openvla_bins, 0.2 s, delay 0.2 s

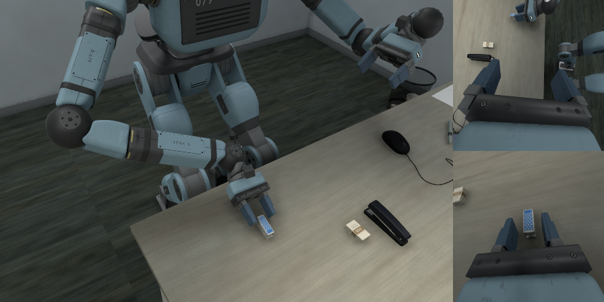R 87 164 890, 43 85 -31, -87 31 -38, 45. L 396 -203 921, -68 73 8, -48 -53 69, 94. Camera 751, 3 -74 -67

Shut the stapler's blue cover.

124 107 121 137 125 132 233 128 128 128 128 128 128 255
